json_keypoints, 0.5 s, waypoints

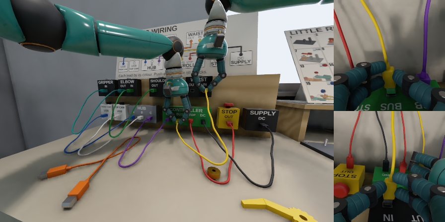R 567 -130 185, 11 6 -99, 8 99 7, 8, tips 0 -12 144, 12 12 146, -12 14 146. L 592 -40 69, 11 -10 -99, 43 90 -4, 8, tips 0 12 144, 12 -12 146, -12 -13 147. Base. Head 0 9. Camera 188 0 166, 99 0 -16, 0 -100 0
{"right": {"points": [553.6, -136.9, 304.3, 565.9, -143.9, 184.3, 568.2, -116.4, 186.2], "thumb": [0.0, -12.0, 143.9], "index": [11.5, 11.8, 145.8], "middle": [-11.5, 13.7, 146.1]}, "left": {"points": [578.6, -28.1, 187.6, 598.1, -27.4, 68.4, 586.1, -52.4, 69.5], "thumb": [0.0, 12.3, 144.2], "index": [11.5, -12.1, 145.7], "middle": [-11.5, -12.9, 146.8]}, "base": [0.0, 0.0, 0.000], "head": [0.001, 0.161]}

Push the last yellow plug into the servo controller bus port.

{"right": {"points": [565.6, -140.0, 303.8, 578.2, -143.1, 184.1, 579.9, -123.3, 185.4], "thumb": [0.0, 8.0, 133.9], "index": [11.5, -4.1, 138.3], "middle": [-11.5, -3.8, 138.6]}, "left": {"points": [590.1, -31.4, 187.7, 608.0, -34.2, 68.7, 599.3, -52.2, 69.5], "thumb": [0.0, -7.2, 134.2], "index": [11.5, 2.8, 139.2], "middle": [-11.5, 5.2, 138.3]}, "base": [-0.1, -0.2, 0.000]}
